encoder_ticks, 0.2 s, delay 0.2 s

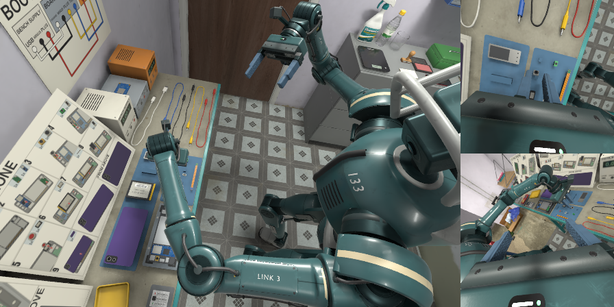R joints 57 54 -17 117 -64 80 9, 396 -154 338, 17 86 -48, 82 -39 -41, 110. L joints 78 22 -79 70 -95 75 -26, 578 58 51, 10 -29 -95, -95 -30 0, 22. Torso joints 380. Base. Camera 339 368 750, 10 -52 -85, -91 -39 14
2692,2663,1852,3379,1315,2961,2155,110,2933,2296,1145,2846,966,2906,1750,22,380,0,0,2048

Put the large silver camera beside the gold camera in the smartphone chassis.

2691,2663,1853,3378,1315,2961,2154,110,2933,2263,1132,2813,954,2907,1758,22,380,0,0,2048
